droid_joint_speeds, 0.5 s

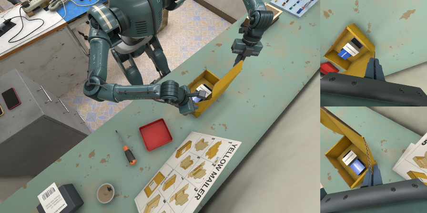R joints 81 41 -70 86 91 -69 -13, 591 -135 963, 33 49 -80, 82 -57 -1, 2. L joints 110 34 -106 76 -68 75 -13, 579 167 984, 16 -22 -96, 78 62 -1, 2. Torso joints 315. Base. Camera 693 -423 1576, -31 25 -92, 66 75 -2

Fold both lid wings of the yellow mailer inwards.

[0.05, 0.03, -0.12, 0.45, -0.62, 0.02, 1.21, 0.97, 0.13, 0.01, -0.12, 0.32, -0.20, -0.14, 0.99, 0.97, 0.000, 0.000, 0.000, 0.000]
